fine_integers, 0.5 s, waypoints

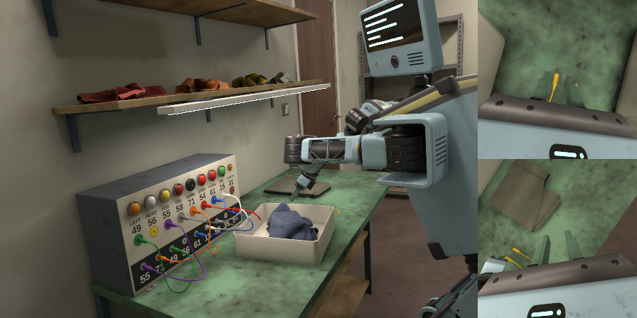R 512 -203 214, 50 -28 -82, -50 -87 -1, 30. L 618 44 65, 52 24 -82, 41 -91 0, 30. Base. Camera -330 1144 560, 74 -64 -20, -66 -74 -10
51220,-20283,21387,27634,-7409,8745,2951,61835,4449,6461,-28159,-6082,-8841,2957,0,0,0

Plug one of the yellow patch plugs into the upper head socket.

51218,-20274,21420,27638,-7409,8749,2951,61864,4296,1746,-28140,-5904,-8918,2956,4,3,0
